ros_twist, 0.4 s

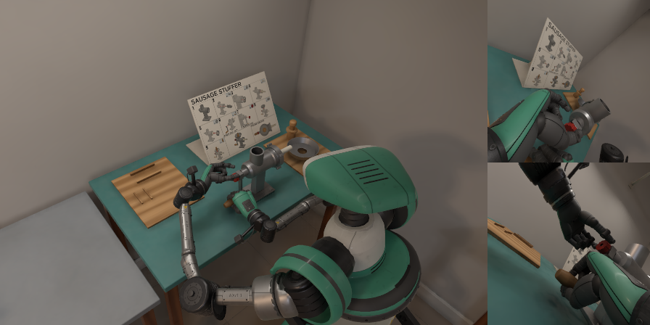R 558 -15 34, 76 -22 -61, 60 -9 79, 0, tips 17 35 122, 17 49 123, 7 45 63, -10 43 56, -22 42 51. L 564 -38 161, -56 -82 -13, -83 56 7, 27, tips 21 -19 125, 15 -78 126, 6 -44 74, -10 -41 66, -21 -39 60. Base. Camera -71 677 1070, 47 -57 -67, -75 -67 4

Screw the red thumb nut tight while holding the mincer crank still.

right_twist: {linear: {x: 0.000, y: 0.000, z: 0.000}, angular: {x: 0.00, y: 0.00, z: 0.00}}
right_gripper: {position: 0.000}
right_thumb: {thumb_x: 0.000, thumb_y: 0.000, thumb_z: 0.000}
right_index: {index_x: 0.000, index_y: 0.000, index_z: 0.000}
right_middle: {middle_x: 0.000, middle_y: 0.000, middle_z: 0.000}
right_ring: {ring_x: 0.000, ring_y: 0.000, ring_z: 0.000}
right_little: {little_x: 0.000, little_y: 0.000, little_z: 0.000}
left_twist: {linear: {x: -0.027, y: 0.010, z: -0.012}, angular: {x: 0.31, y: 0.38, z: 0.11}}
left_gripper: {position: 0.032}
left_thumb: {thumb_x: -0.006, thumb_y: 0.007, thumb_z: -0.001}
left_index: {index_x: 0.000, index_y: 0.000, index_z: 0.000}
left_middle: {middle_x: 0.000, middle_y: 0.000, middle_z: 0.000}
left_ring: {ring_x: 0.000, ring_y: 0.000, ring_z: 0.000}
left_little: {little_x: 0.000, little_y: 0.000, little_z: 0.000}
cmd_vel: {linear: {x: 0.000, y: 0.000}, angular: {z: 0.000}}
